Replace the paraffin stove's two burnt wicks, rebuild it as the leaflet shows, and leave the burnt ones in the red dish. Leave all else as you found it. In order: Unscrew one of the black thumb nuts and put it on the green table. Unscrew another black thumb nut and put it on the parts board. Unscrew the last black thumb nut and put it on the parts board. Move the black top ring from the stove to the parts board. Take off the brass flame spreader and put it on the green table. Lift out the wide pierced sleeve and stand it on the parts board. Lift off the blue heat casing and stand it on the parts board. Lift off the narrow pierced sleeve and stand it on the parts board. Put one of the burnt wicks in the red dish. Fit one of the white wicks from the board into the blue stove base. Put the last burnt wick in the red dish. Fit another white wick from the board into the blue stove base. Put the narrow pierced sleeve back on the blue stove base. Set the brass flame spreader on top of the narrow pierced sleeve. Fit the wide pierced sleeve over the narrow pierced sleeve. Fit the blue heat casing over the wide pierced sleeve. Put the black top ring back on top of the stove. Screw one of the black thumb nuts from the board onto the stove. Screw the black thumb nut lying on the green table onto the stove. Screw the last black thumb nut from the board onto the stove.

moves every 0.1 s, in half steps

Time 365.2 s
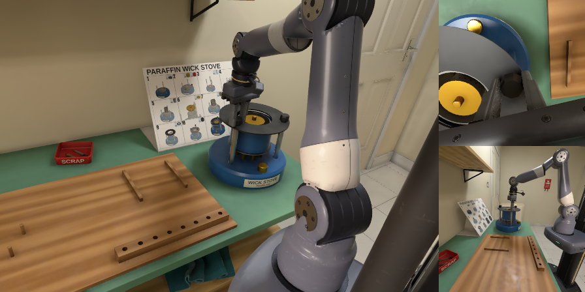C531 R526615468500600500423500436034e553517398

hold
hold
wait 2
R501498498502456501500
R501496498502410501500
R501496498500394500500
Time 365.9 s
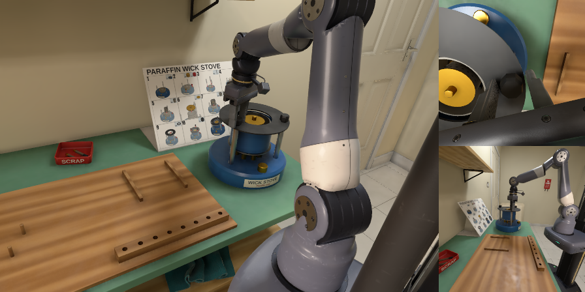C531 R526615468500600500449500414040e553517398

R500498500500394500500
R500500500500392500500
R501500498500392500500
R501500498500392500500
R501500498500394500500
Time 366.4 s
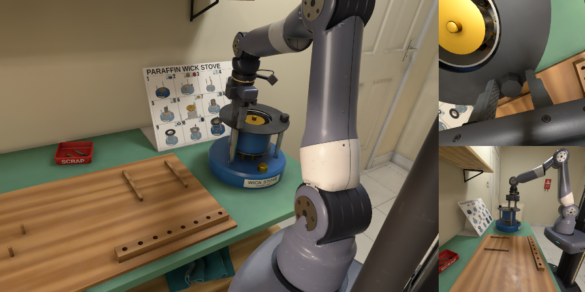C531 R526615468500600500547500412040e553517398

R502500501500394500500
R502498501500392500500
R501498498500392500500
R501500498502392501500
R500500500502392501500
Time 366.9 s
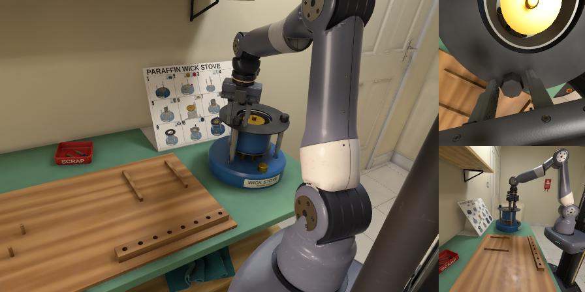C531 R526615468500600500600500494040e553517398

R500498500501394498500
R501498498501394498500
R501500498500392500500
R501500498500394500500
R500500500500392500500
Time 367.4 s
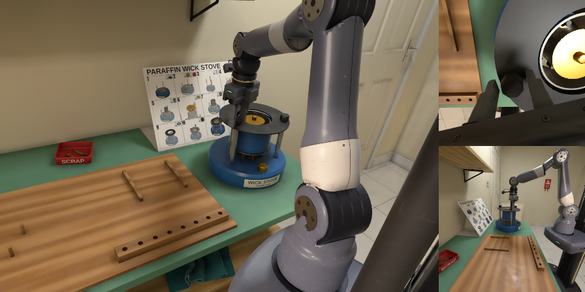C531 R526615468500600500557500582040e553517398

R500500500500392500500
R503500499501394498500
R503498499501394498500
R500498500500392500500
R500500500500392500500
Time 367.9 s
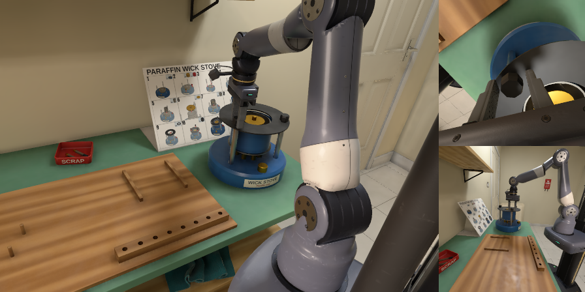C531 R526615468500600500459500591040e553517398

R501500498500392500500
R501498498502392501500
R500498500502398501500
R501500498500420500500
R501500498500446500500
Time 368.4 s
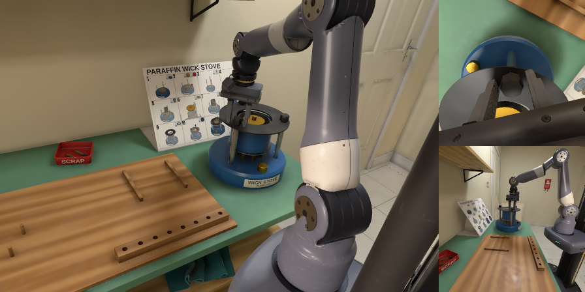C531 R526615468500600500402500521040e553517398

R500500500500474500500
R500498500
hold
R501498498500500500481
hold
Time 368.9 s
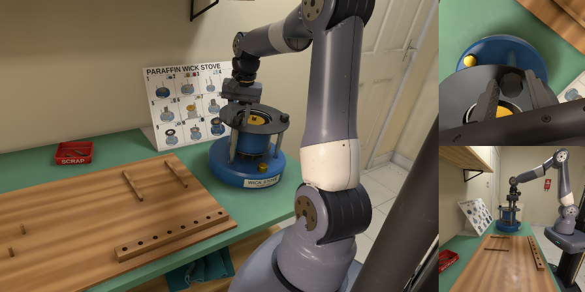C531 R526615468500600500400500509034e553517398

hold
R500500500
hold
R500500500500500500492
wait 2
R500500500500546500500
R500502500500592500500
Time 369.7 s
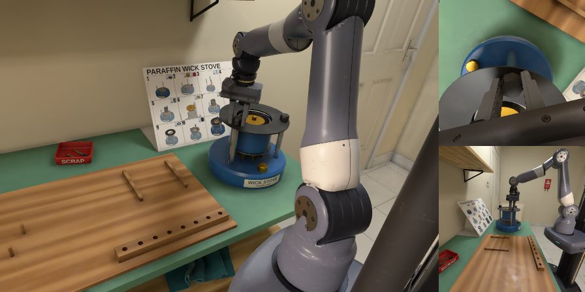C531 R526615468500600500405500532028e553517398

R500502500500606500500
R500502500500608500500
R501502498500608500500
R501502498500606500500
R501502498500608500500
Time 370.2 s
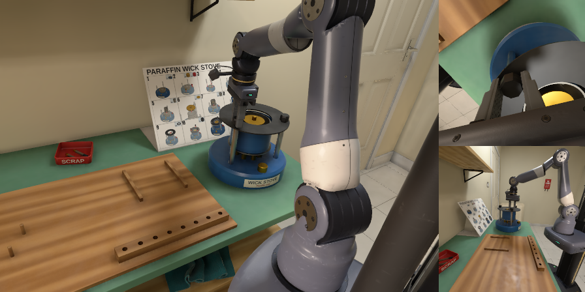C531 R526615468500600500478500598028e553517398

R501502498499606502500
R501502498499608502500
R501502498500608500500
R501502498500608500500
R501502498499606502500
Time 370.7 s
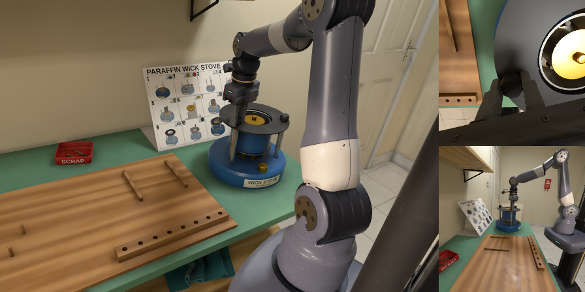C531 R526615468500600500572500569028e553517398

R501502498499606502500
R501502498499608502500
R501502498499608502500
R501502498499608502500
R499502497499608502500
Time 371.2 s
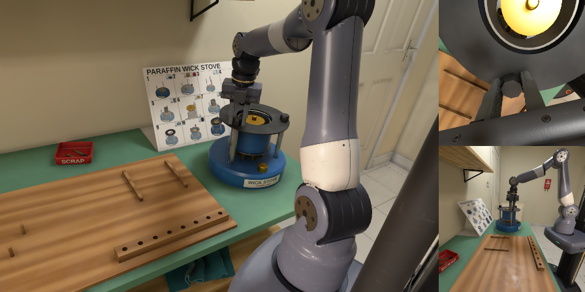C531 R526615468501600500597499474028e553517398

R499502497499608502500
R499502497499608502500
R498502499499608502500
R500502500501606503500
R500502500501608503500
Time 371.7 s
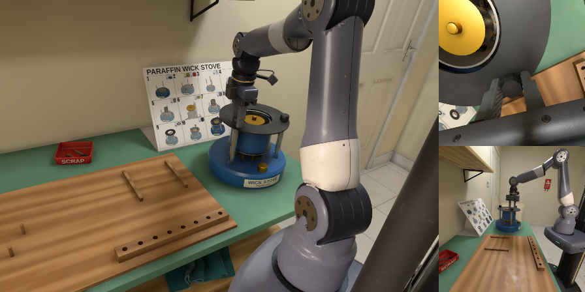C531 R526615468500600500528500404028e553517398

R500502500500606500500
R500502500500608500500
R500502500500608500500
R500502500500602500500
R500502500500580500500
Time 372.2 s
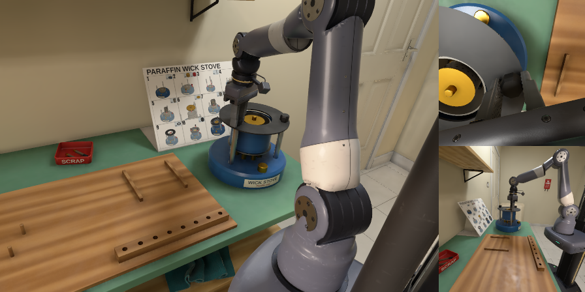C531 R526615468500600500436500423028e553517398

R500502500500554500512
R500502500500528500500
hold
hold
hold
hold
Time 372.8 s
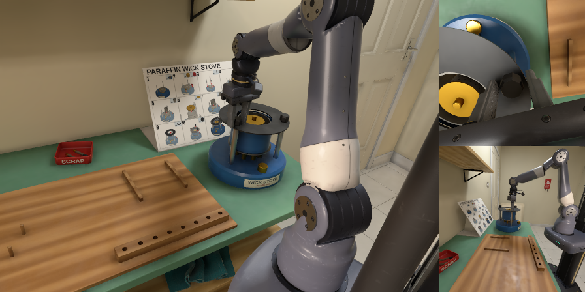C531 R526615468500600500423500436040e553517398

R501498498500454500500
R501498498502410501500
R501498498502394501500
R500498500500394500500
R500498500500392500500
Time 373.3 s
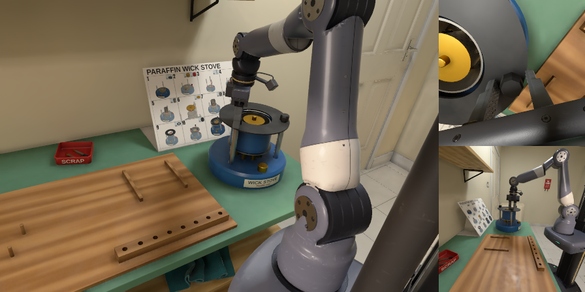C531 R525615468500600500497500400040e553517398

R501500498500394500500
R503500499500392500500
R502500501500394500500
R500500500500392500500
R501498498500394500500
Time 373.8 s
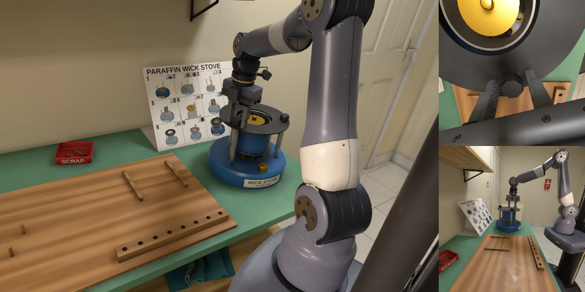C531 R526615468500600500584500445040e553517398

R501498498500392500500
R501498498500392500500
R500500500503394499500
R500500500502394501500
R501500498500394500500
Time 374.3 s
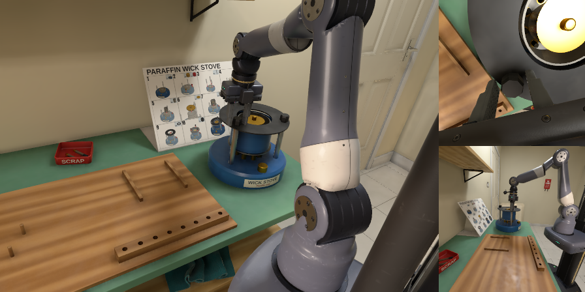C531 R526615468500600500590500543040e553517398

R503500499501394498500
R501500498501392498500
R500498500500392500500
R500498500500394500500
R501500498500394500500
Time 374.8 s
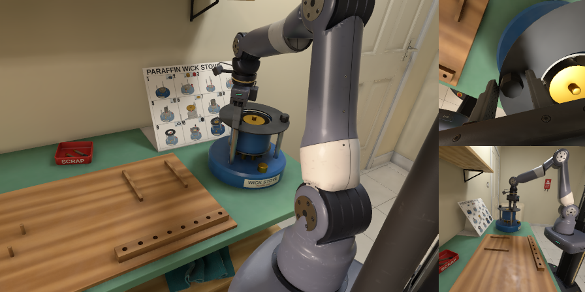C531 R526615468500600500509500600040e553517398

R501500498500392500500
R500498500500394500500
R500498500500394500500
R501500498503392499500
R501500498503394499500
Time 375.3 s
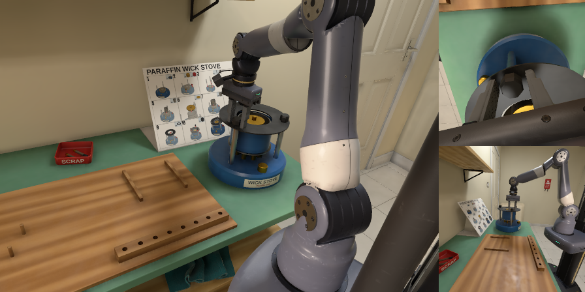C531 R526615468500600500420500560040e553517398

R501498498500396500500
R500500500500420500500
R502500501500446500500
R500498500500474500500
hold
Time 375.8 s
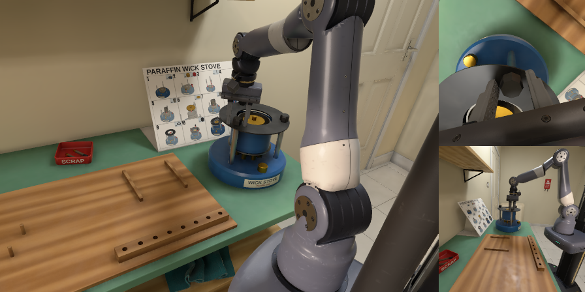C531 R525615468500600500400500510040e553517398

R501500498
R501500498500500500481
hold
hold
hold
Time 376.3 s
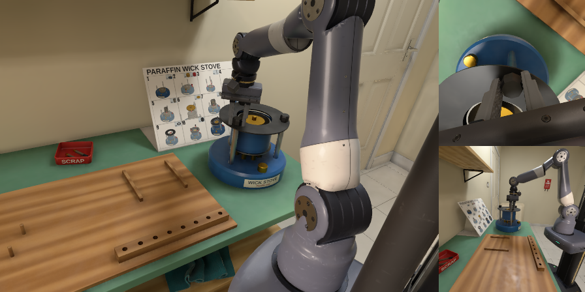C531 R526615468500600500400500510028e553517398

hold
hold
R500500500500546500492
R500500500500590500500
R500500500500606500500
R500500500500606500500
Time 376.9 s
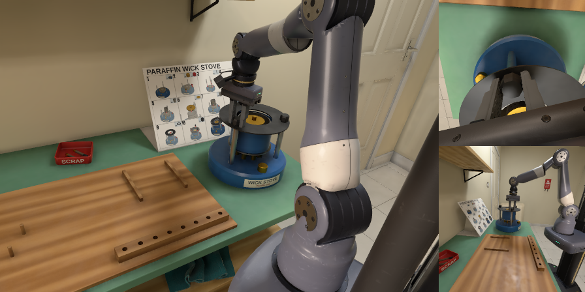C531 R526615468500600500426500567028e553517398

R500500500500608500500
R501500498500608500500
R501500498499608502500
R501500498499608502500
R501500498500606500500
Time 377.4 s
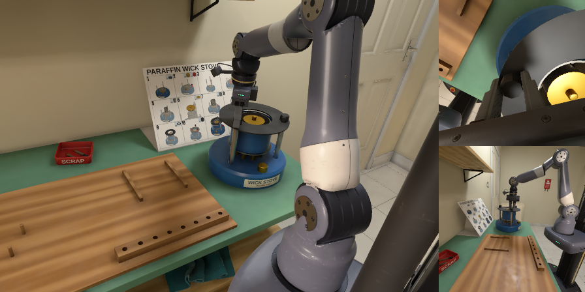C531 R526615468500600500519500598028e553517398

R501500498500606500500
R501500498500610500500
R501500498500608500500
R501500498499606502500
R501502498499606502500
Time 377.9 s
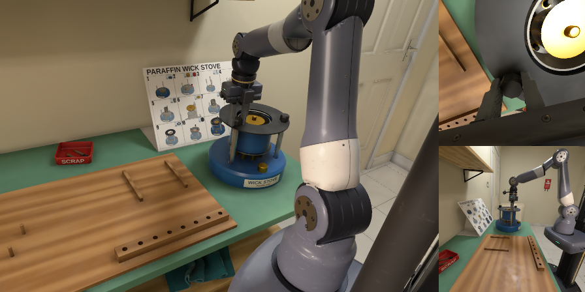C531 R526615468500600500594500534028e553517398

R501502498499608502500
R501502498499608502500
R501502498499608502500
R499502497499606502500
R499502497499608502500
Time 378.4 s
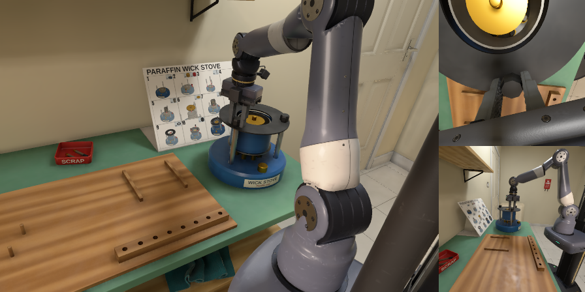C531 R526615468500600500578499438028e553517398

R499502497499608502500
R499502497500608500500
R500502500500608500500
R500502500502608501500
R500502500502608501500
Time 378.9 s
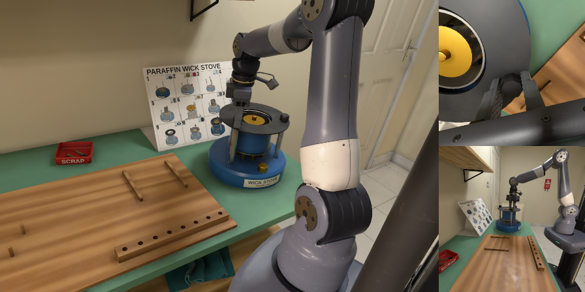C531 R526615468500600500487500401028e553517398

R500502500500608500500
R500502500500604500500
R500502500502580501500
R500502500502552501512
R500502500500528500500
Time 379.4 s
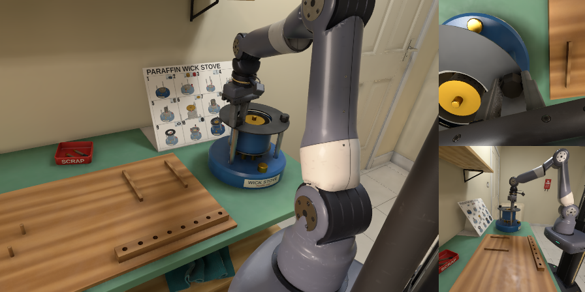C531 R526615468500600500424500435033e553517398

hold
R500498500
hold
hold
hold
R500498500500456500500
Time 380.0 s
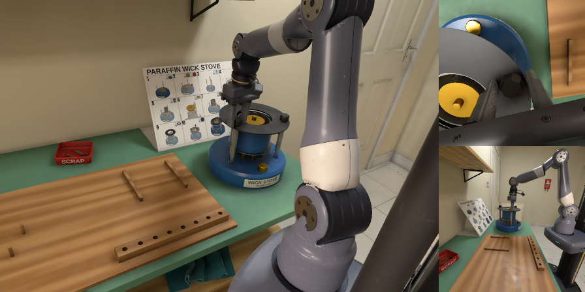C531 R526615468500600500423500436040e553517398

R501498498500414500500
R501498498500400500500
R501498498500400500500
R500500500500398500500
R500500500500398500500
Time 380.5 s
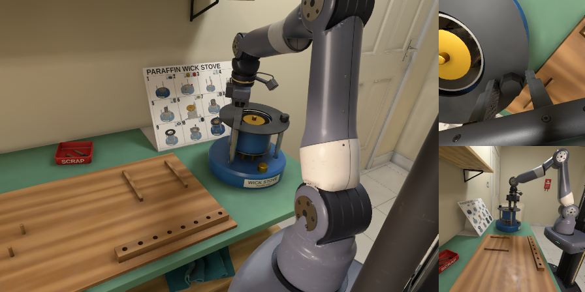C531 R526615468500600500502500400040e553517398

R500500500500400500500
R501498498500400500500
R501498498500400500500
R503500499500398500500
R503500499500400500500
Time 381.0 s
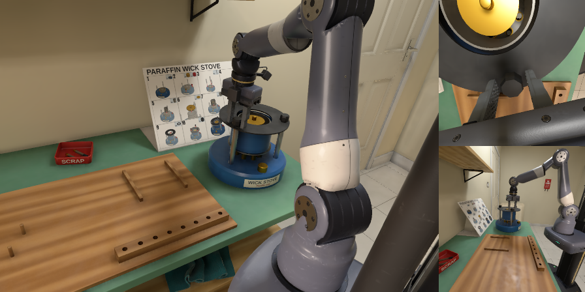C531 R526615468500600500584500445040e553517398

R500500500500400500500
R500500500500400500500
R501500498500400500500
R501498498500400500500
R500498500500400500500
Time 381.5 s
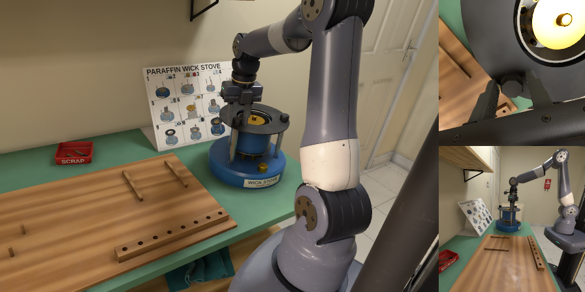C531 R526615468500600500593500537040e553517398

R500500500500398500500
R501500498500400500500
R501498498500400500500
R503498499500398500500
R502500501502398501500
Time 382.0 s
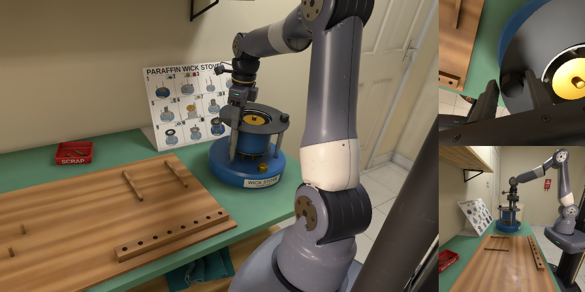C531 R526615468500600500522500597040e553517398

R500500500502400501500
R501498498501400498500
R501498498501404498500
R500500500500434500500
R500500500500466500500
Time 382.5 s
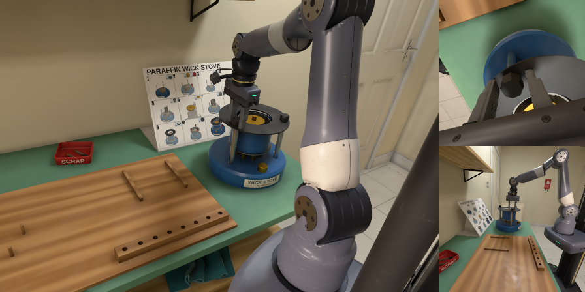C531 R526615468500600500441500581040e553517398

R501500498500486500500
hold
hold
R500498500500500500481
hold
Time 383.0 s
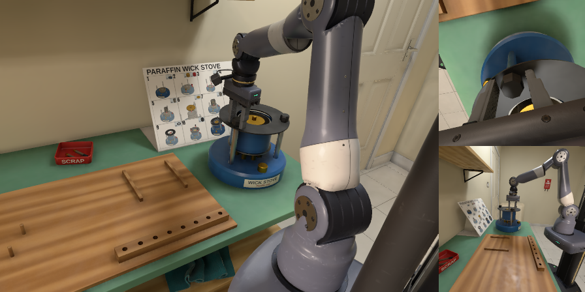C531 R526615468500600500436500577037e553517398

hold
hold
hold
hold
R500500500500542500492
R500502500500586500500
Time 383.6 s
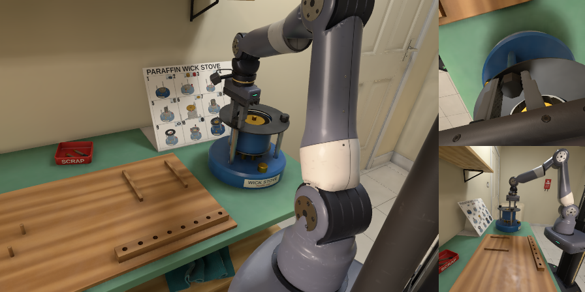C531 R526615468500600500447500585028e553517398

R502502501500598500500
R503502499500598500500
R501502498500596500500
R501502498500598500500
R501502498500598500500
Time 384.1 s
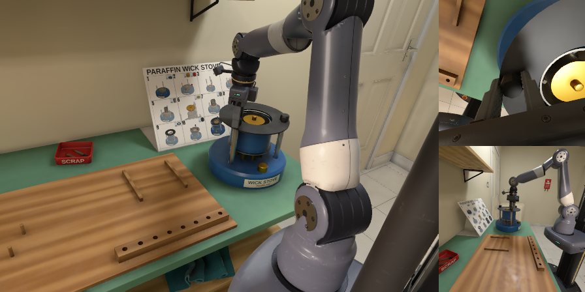C531 R526615468500600500536500593028e552517398

R501502498500598500500
R501502498500598500500
R501502498500598500500
R501502498500598500500
R501502498500600500500
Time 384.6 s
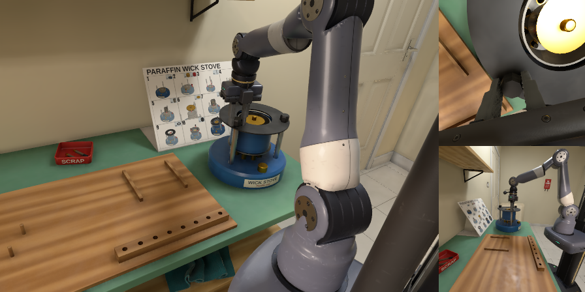C531 R526615468500600500597500526028e552517398

R501502498500600500500
R501502498500598500500
R501502498500598500500
R501502498500598500500
R501502498500598500500
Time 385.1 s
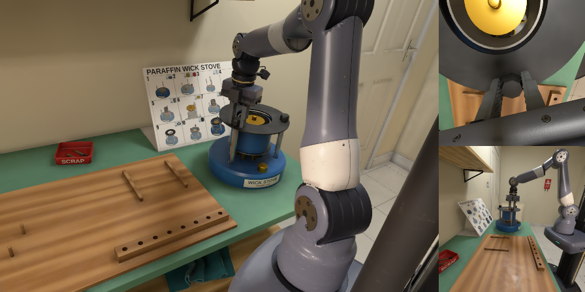C531 R526615468500600500578500437028e553517398

R499502497499594502500
R499502497499572502500
R500502500500548500500
R500502500500538500500
R500502500500534500500
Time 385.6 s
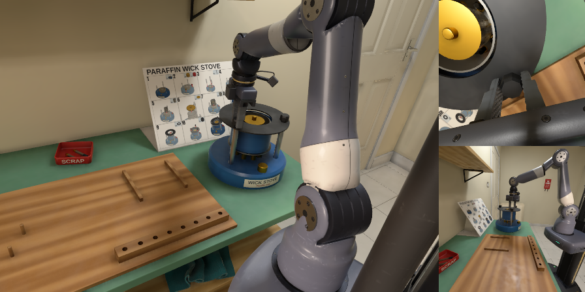C531 R526615468500600500526500404028e553517398

R500502500500534500500
R500502500500536500500
R500502500500534500500
R500502500500534500500
R500502500500536500500
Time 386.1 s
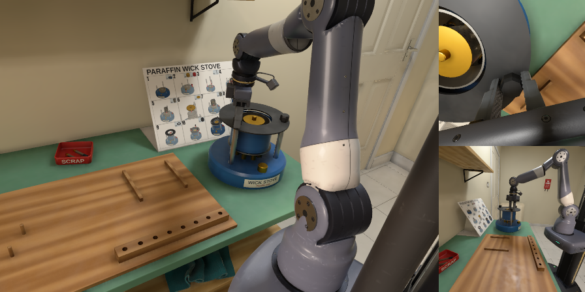C531 R526615468500600500494500400028e553517398

R500502500500534500500
R500502500500526500500
R500500500500494500500
hold
hold
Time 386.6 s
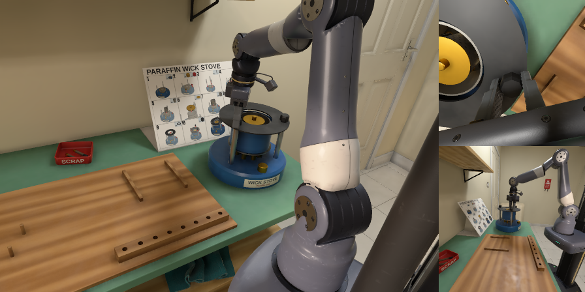C531 R526615468500600500483500401028e553517398

hold
hold
R503500499500498500512
hold
hold
R500498500
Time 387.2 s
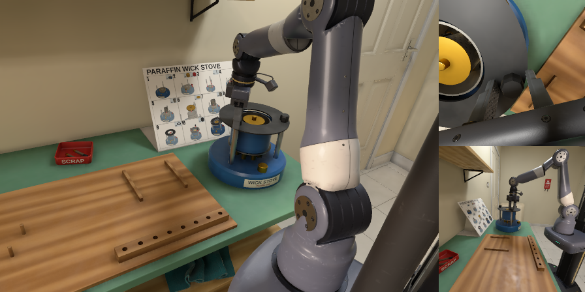C531 R526615468500600500484500401040e553517398

R500496500
R501480498
R501462498
R501448496
R498440489500500500540
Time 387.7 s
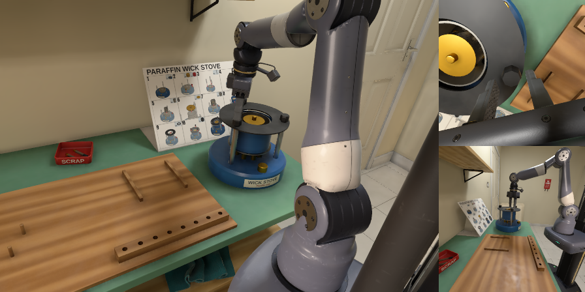C531 R526606468500600500484500401040e554516395

R492442468500494500500
R486454445500488500500
R480464425500484500500
R476474412500482500500
R477478411500482500500
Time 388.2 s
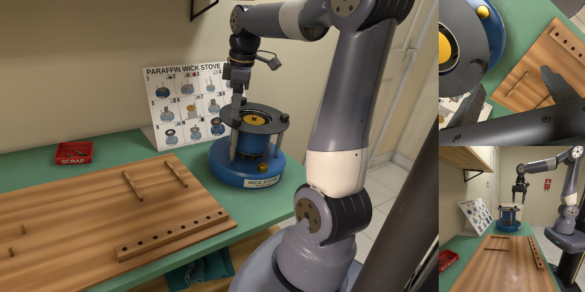C531 R520596450500600501497501400080e558512380

R480480417499484502500
R484486437497488501500
R488490456497490501500
R494494480
hold
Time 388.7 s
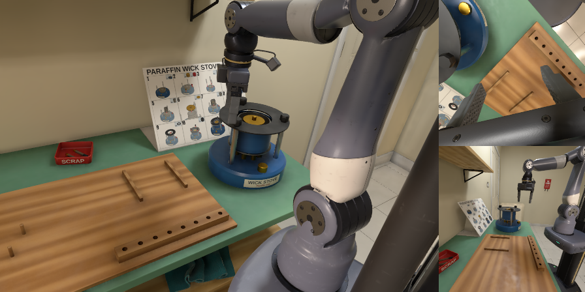C531 R517593437500600500506500400080e563511369

R502500501500500500500
hold
R500500500
hold
hold
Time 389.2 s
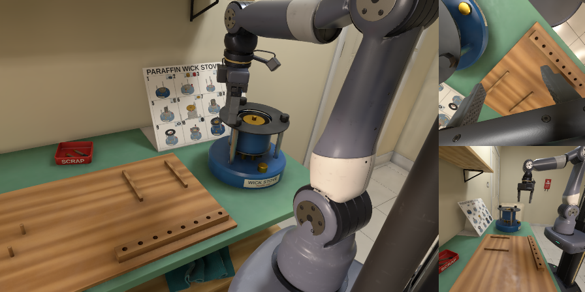C531 R517593437500600500506500400080e563511369

hold
hold
hold
hold
hold
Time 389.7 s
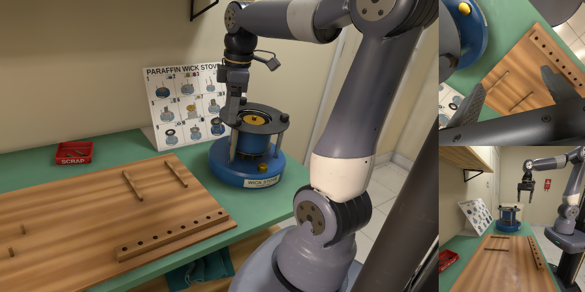C531 R517593437500600500506500400080e563511369

done
